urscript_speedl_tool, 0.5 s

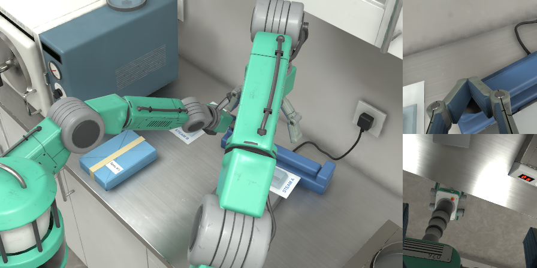R 127 665 702, 0 100 0, 80 0 -60, 116. L 129 1052 1119, 64 58 51, 62 0 -78, 0. Base. Camera 1161, 1 70 71, 100 -2 0

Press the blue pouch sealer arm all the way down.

speedl(in_tool([0.003, -0.001, 0.001, 0.00, 0.00, 0.00]), a=5) # right
rq_move(0) # right
speedl(in_tool([0.074, -0.001, -0.104, 0.00, 0.00, 0.00]), a=5) # left
rq_move(167) # left
set_base([0.000, 0.000, 0.000])
